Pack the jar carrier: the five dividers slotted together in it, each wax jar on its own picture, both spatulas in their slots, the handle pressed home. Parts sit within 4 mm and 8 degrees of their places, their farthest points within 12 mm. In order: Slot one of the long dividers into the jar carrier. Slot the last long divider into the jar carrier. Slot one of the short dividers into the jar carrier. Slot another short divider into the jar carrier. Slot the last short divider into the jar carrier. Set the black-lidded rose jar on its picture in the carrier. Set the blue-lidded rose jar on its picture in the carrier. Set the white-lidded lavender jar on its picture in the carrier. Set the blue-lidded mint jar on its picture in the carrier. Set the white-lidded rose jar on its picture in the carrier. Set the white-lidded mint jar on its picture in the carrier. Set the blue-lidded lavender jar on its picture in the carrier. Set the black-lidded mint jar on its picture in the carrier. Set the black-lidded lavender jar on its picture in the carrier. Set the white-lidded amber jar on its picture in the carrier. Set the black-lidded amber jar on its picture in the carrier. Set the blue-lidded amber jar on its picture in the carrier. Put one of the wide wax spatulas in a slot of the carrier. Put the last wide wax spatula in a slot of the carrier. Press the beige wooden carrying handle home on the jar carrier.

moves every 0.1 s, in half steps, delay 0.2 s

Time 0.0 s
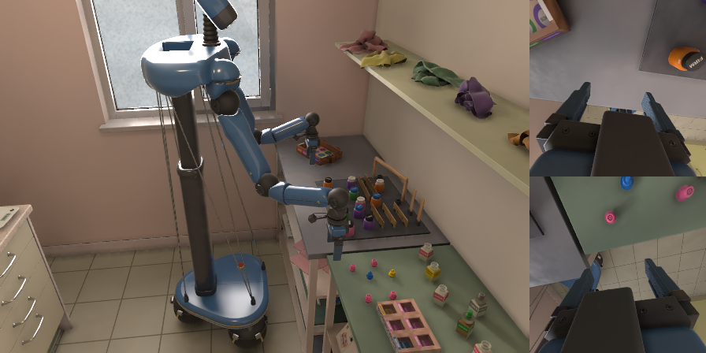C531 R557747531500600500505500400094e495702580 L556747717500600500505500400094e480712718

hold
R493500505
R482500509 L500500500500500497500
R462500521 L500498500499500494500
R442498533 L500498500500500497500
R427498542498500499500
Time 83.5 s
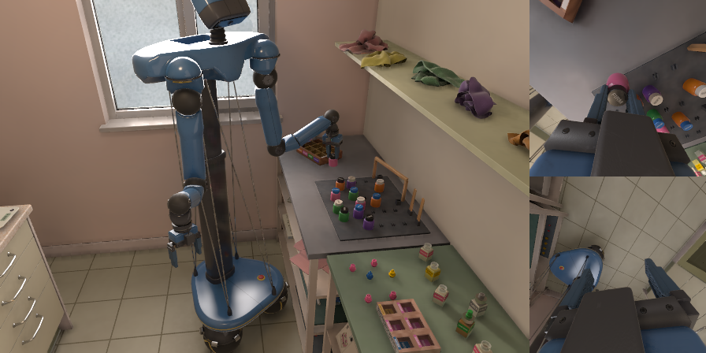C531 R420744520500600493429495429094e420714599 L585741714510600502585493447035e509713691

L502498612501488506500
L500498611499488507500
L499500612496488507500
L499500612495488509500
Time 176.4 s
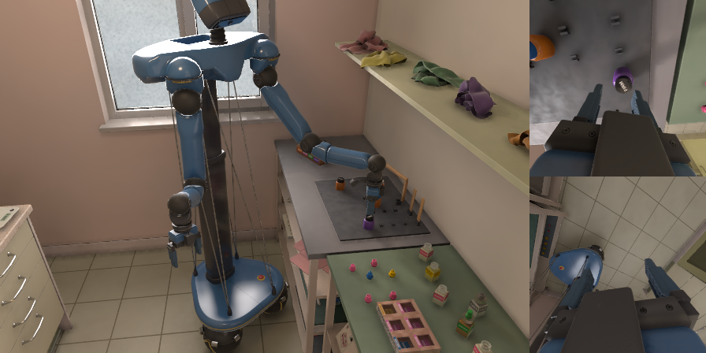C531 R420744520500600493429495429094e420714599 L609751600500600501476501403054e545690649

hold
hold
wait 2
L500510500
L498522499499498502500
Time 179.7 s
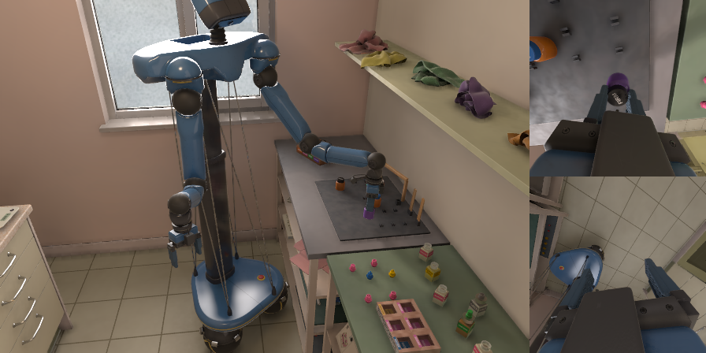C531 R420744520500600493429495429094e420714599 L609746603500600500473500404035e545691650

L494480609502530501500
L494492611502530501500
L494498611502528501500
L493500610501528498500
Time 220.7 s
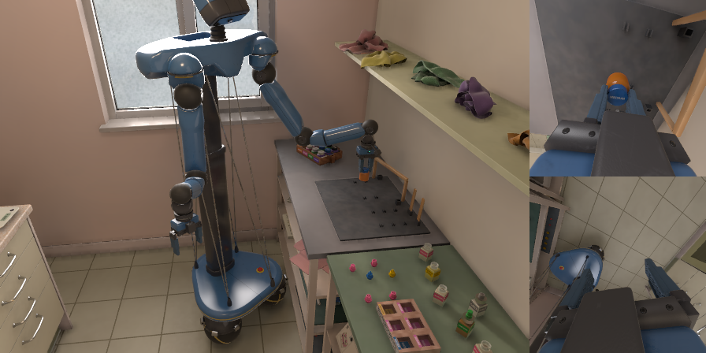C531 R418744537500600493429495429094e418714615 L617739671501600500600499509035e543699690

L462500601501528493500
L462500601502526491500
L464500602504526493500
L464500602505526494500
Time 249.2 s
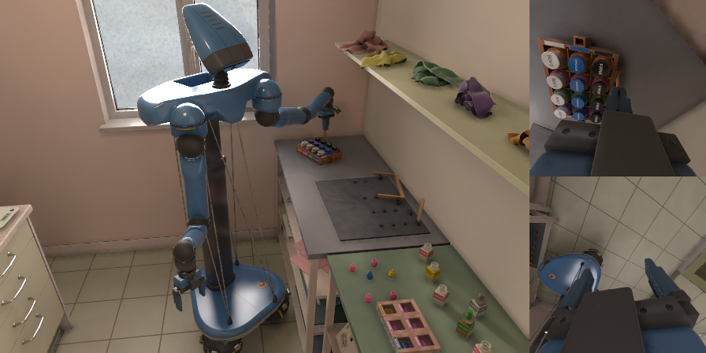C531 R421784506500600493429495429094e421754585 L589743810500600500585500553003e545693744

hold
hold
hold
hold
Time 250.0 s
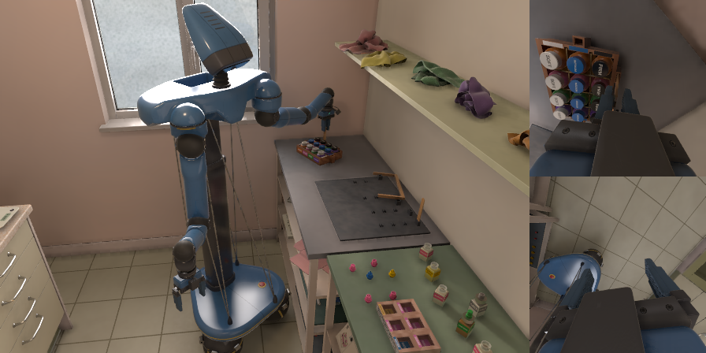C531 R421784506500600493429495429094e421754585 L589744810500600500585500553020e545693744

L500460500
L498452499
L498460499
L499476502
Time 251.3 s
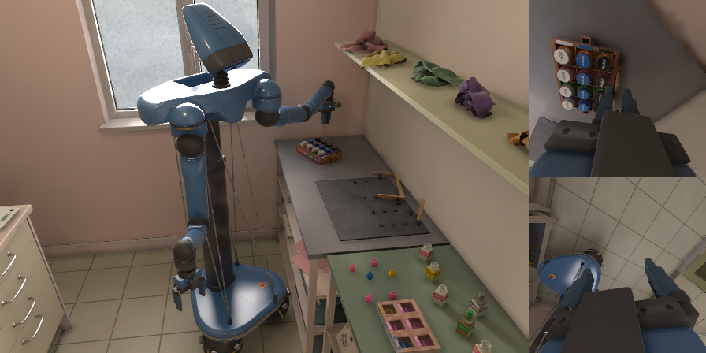C531 R421784506500600493429495429094e421754584 L589733810500600500585500553020e546690744

L502492488503500500500 B535471500
B538468500
B540467500
B540467500
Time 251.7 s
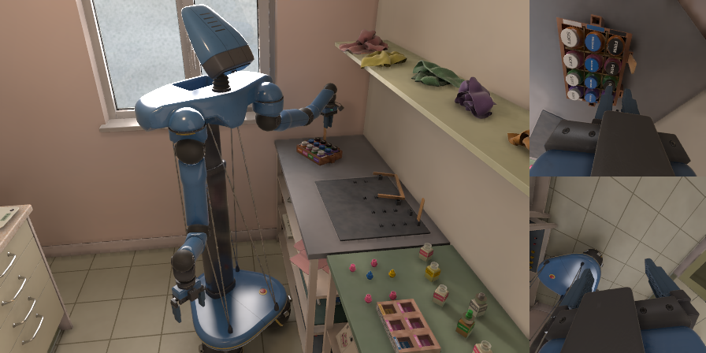C531 R423784490500600493429495429094e423754569 L591733794500600500585500553020e547690729

B537469500
B532473500
B526479500
B519485500
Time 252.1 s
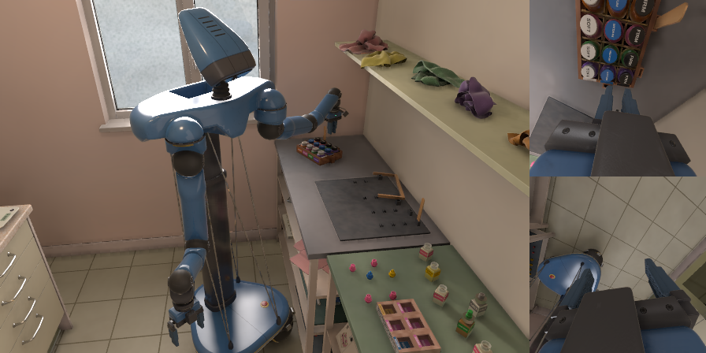C531 R425784467500600493429495429094e425754546 L593733771500600500585500553020e549690706

B510491500
hold
hold
hold
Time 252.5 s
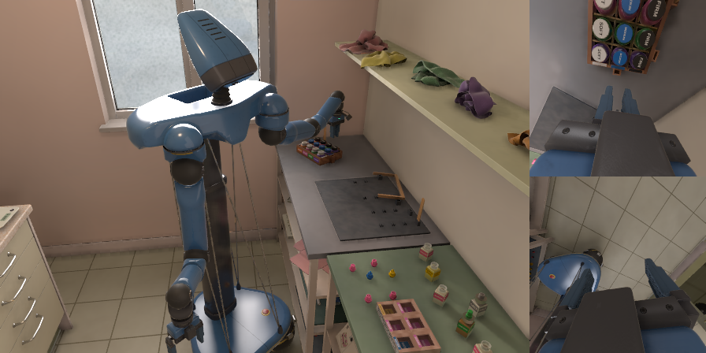C531 R426785455500600494429495429094e426754534 L594732759500600501585500553020e550690694

hold
hold
L501496496
hold
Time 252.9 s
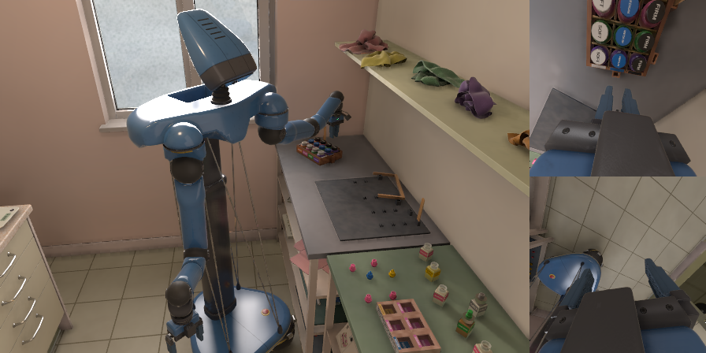C531 R426784457500600493429495429094e426754535 L594733761500600500585500553020e550690695

hold
hold
hold
L503492490500500500504
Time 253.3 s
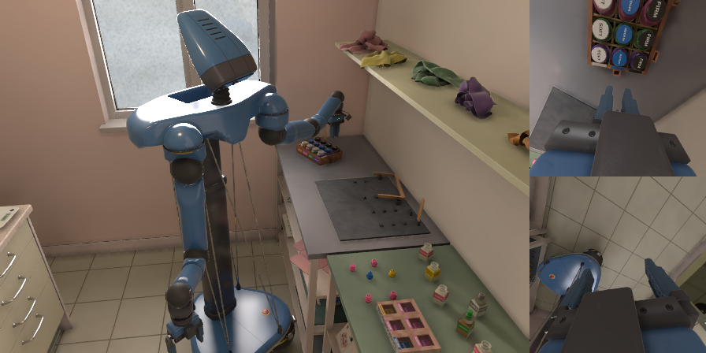C531 R426784456500600493429495429094e426754535 L594733760500600501585500553020e550690695

L508484481
L513486474505500497500
L516490474512500492500
L520494470519502487500
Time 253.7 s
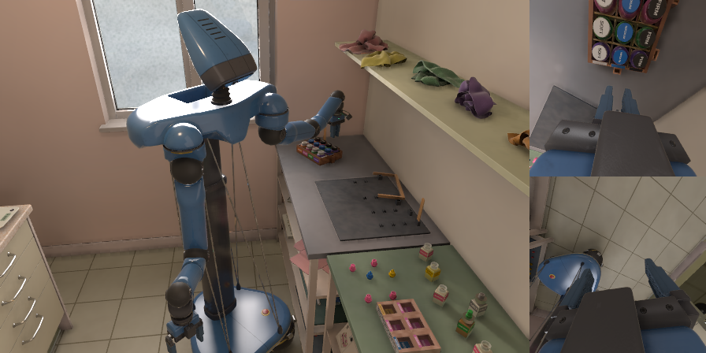C531 R426784456500600493429495429094e426754535 L595731758500600500585500553020e551692694

L526494462524502481500
L535494441525504479500
L543492419522508479500
L547494407518510481500
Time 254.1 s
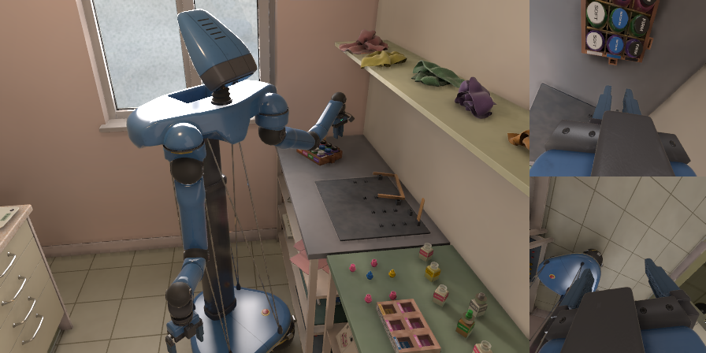C531 R426784456500600493429495429094e426754535 L599729751510598514584484552024e550707686

L549498405513510484500
L549498405509510486500
L549498405504510488500
L548500403502510488500
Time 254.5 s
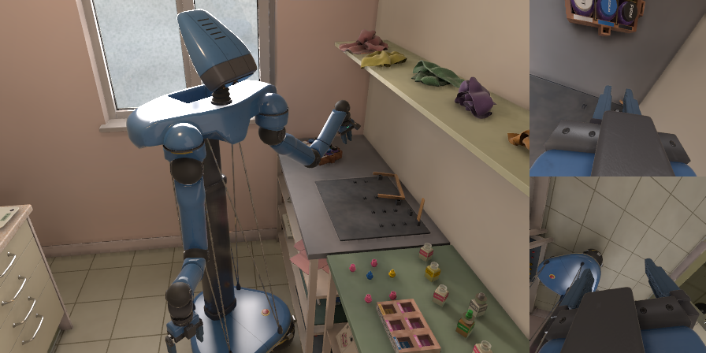C531 R426784456500600493429495429094e426754535 L609728732525593527584465542024e550723671

L547500401500512490500
L547498401499512492500
L547498401498510493500
L547500401497510495500
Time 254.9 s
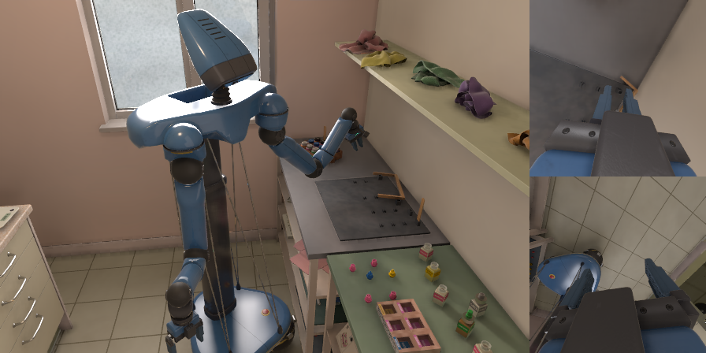C531 R426784456500600493429495429094e426754535 L620728710536590527583457534024e552730660

L545500400494512495500
L545498400494512495500
L545500400494510498500
L545500400493510499500
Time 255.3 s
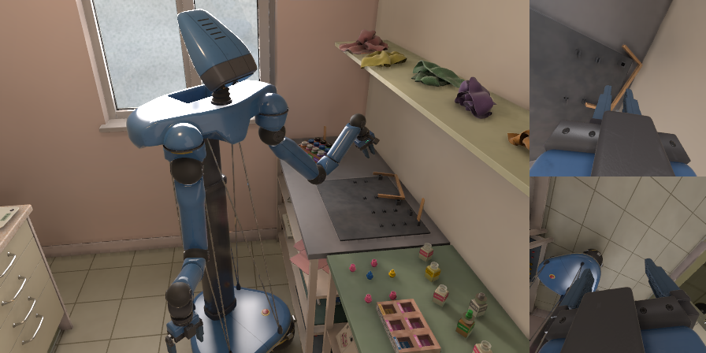C531 R426784456500600493429495429094e426754535 L630728688542588521584453529024e555732650

L545500400493512499500
L542500400493512502500
L542500400493512505500
L542500400493510505500
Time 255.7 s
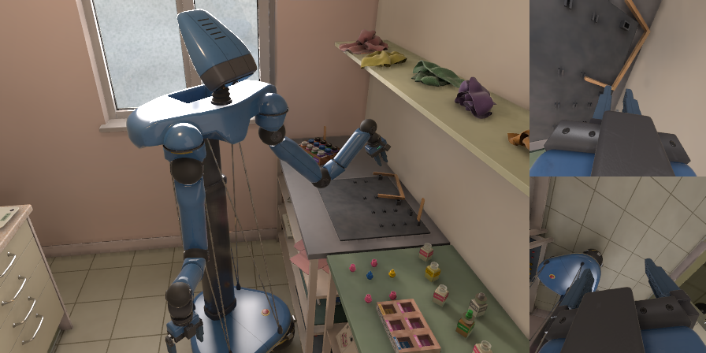C531 R426784456500600493429495429094e426754535 L640728666544589514585454524024e559731640

L542498400492510506500
L541500399494510511500
L541500399496510512500
L540500401496510515500
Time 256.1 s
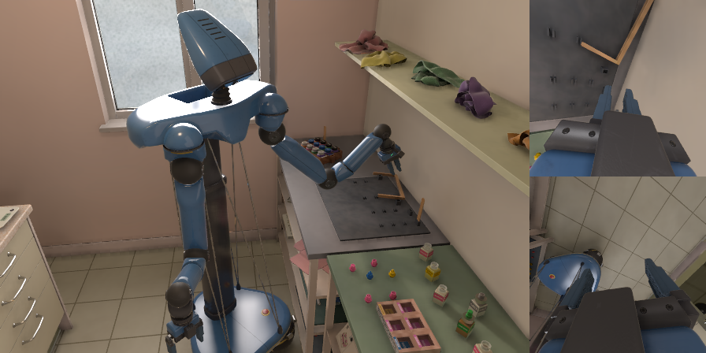C531 R426784456500600493429495429094e426754535 L650728643541591506589459519024e566727632

L538500402495510519500
L535502410497510523500
L528504422499508527500
L520504441499504530500
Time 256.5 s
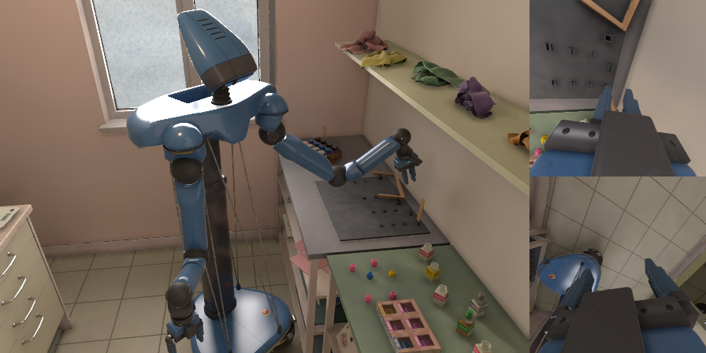C531 R426784456500600493429495429094e426754535 L659729621529596500595471513024e575717622

L510504459502502530500
L507506469501502524500
L508506471500500516500
L508510478
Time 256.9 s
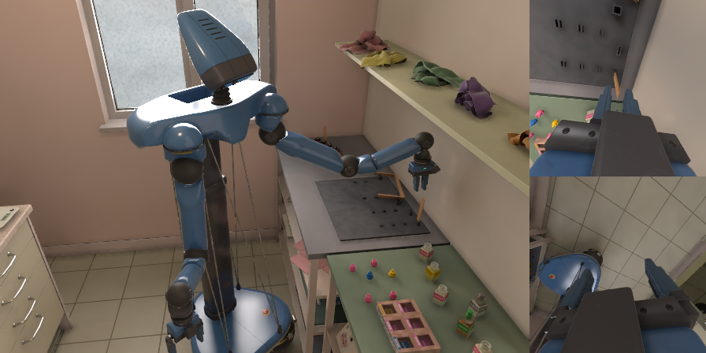C531 R426784456500600493429495429094e426754535 L663730607507600500599493510024e585700615

L504512485
L502508494
hold
hold
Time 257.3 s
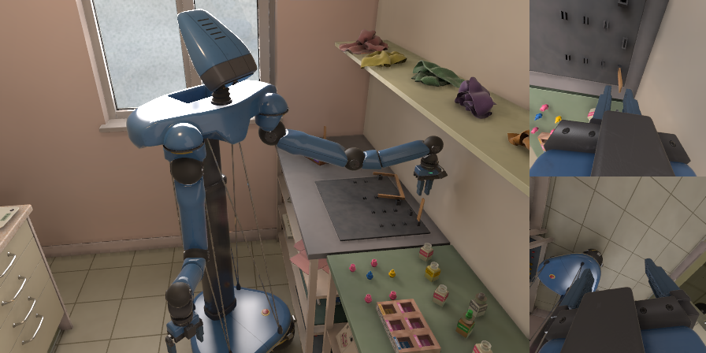C531 R426784456500600493429495429094e426754535 L665732602500600500600500510024e587692612

hold
hold
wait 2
L506512499
L511528499
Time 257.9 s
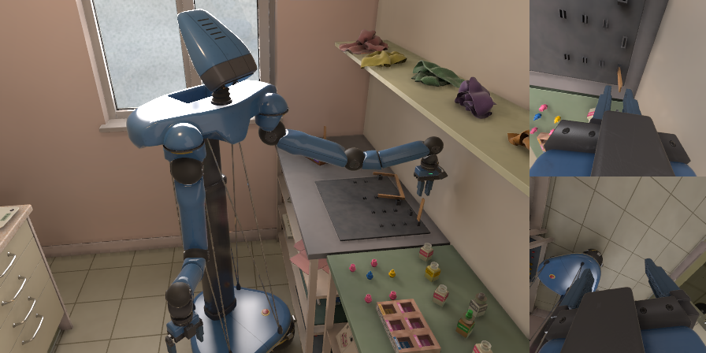C531 R426784456500600493429495429094e426754535 L665732602500600500600500510024e587692612

L508542499500502503500
L503548500
L500538500
L500524500
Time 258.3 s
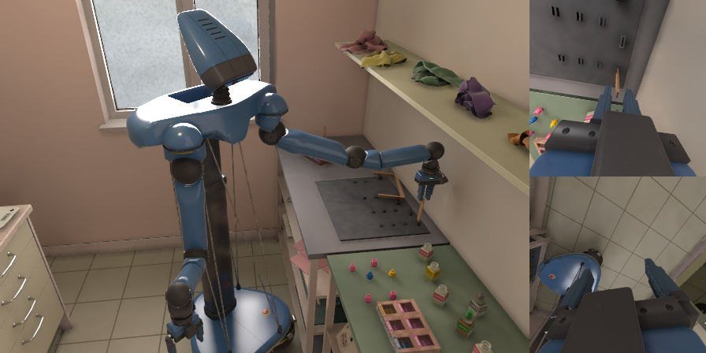C531 R426784456500600493429495429094e426754535 L666739602499600500600501509024e588690612

L500512500
hold
hold
L500498500500500500476
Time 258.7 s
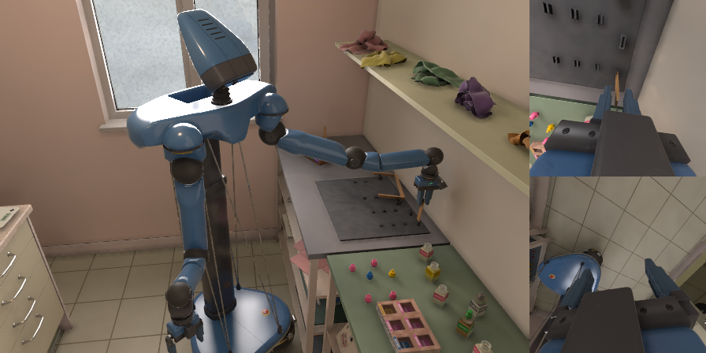C531 R426784456500600493429495429094e426754535 L667744602499600500600501509024e588691612

hold
hold
hold
hold
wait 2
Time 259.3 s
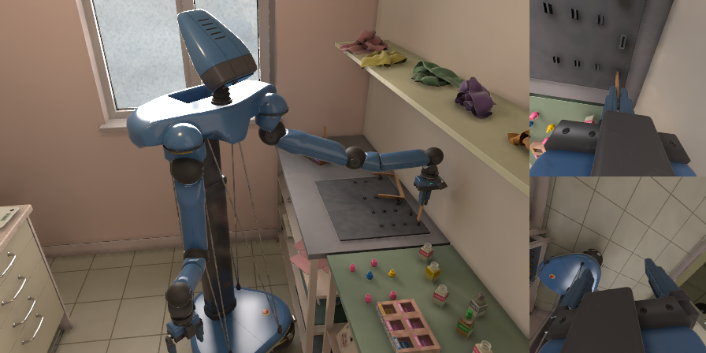C531 R426784456500600493429495429094e426754535 L667744602499600500600501509004e588691612

L502500501500500497500
hold
hold
L503500500
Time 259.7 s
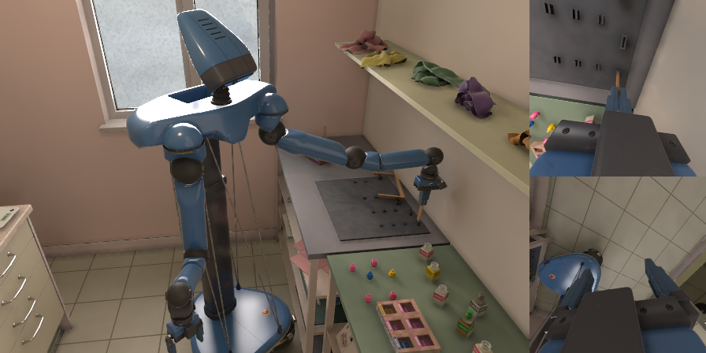C531 R426784456500600493429495429094e426754535 L666744602499600500600501509003e588691612

L503498500
L503488500
L503474500
L503460500
L502452501
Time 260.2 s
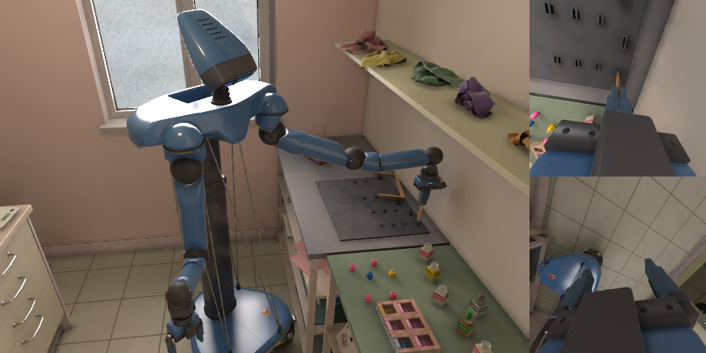C531 R426784456500600493429495429094e426754535 L666743602499600500600501509003e588691612

L502460501
L500476500
L500488500
hold
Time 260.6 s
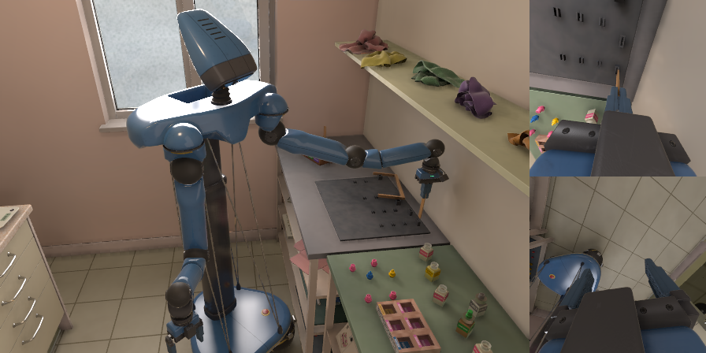C531 R426784456500600493429495429094e426754535 L667735602500600500600500509003e588689612

hold
L498498499
R500492500e500492500 L498492499e500492500
R500480500e500480500 L500480500e500478500
R500468500e500468500 L499468502e500466500
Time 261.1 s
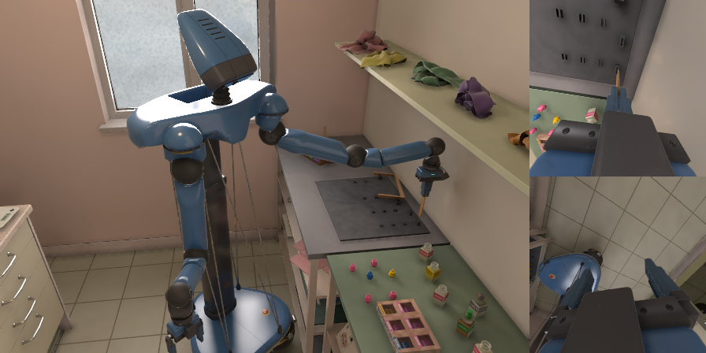C531 R426784456500600493429495429094e426754535 L667733602500600500600500509003e588688612

R499456502e500460500 L499456502e500458500
R499446502e500456497 L499446502e500452500
R500448500e500456497 L500448500e501452498
R500454500e500458497 L500454500e500456500
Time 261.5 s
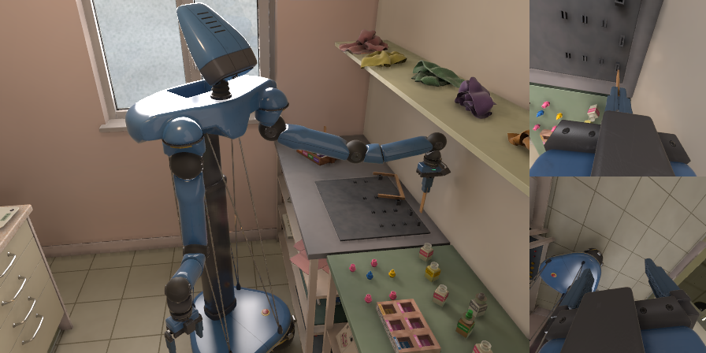C531 R426777456500600493429495429094e426747535 L667726602500600500600500509003e589682612

R500458500e500460500 L498458499e500458500
R500460500e500460500 L500458500e500460500
R500462500e500460500 L500460500e500460500
R500462500e500460500 L499462502e500460500
